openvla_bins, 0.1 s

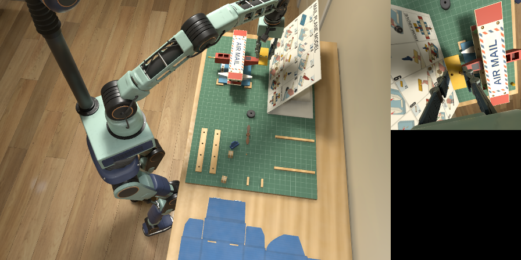R 288 -320 1515, 0 50 87, -99 -13 8, 37. Base. Camera 2176, -1 -50 -87

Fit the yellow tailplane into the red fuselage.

128 128 131 128 128 128 57 128 128 128
